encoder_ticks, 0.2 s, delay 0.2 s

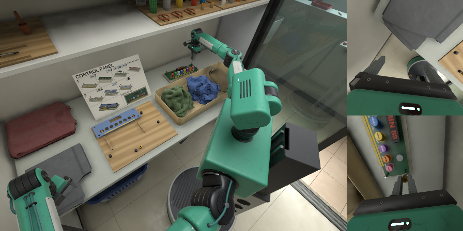R joints 92 77 -92 48 -90 91 -86, 498 -830 942, 0 0 -100, 84 -54 0, 15. L joints 116 64 -113 95 101 -90 29, 584 442 1021, 1 0 -100, 0 -100 0, 110. Torso joints 585. Base. Camera 180 417 1752, 20 -59 -78, -91 -40 6
3096,2923,1005,2599,1023,3079,1072,15,3373,2779,767,3129,3197,1023,2373,110,585,0,0,2048

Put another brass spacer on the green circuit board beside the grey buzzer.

3084,2921,1005,2593,1030,3069,1069,0,3373,2779,767,3128,3197,1023,2373,110,585,0,0,2048
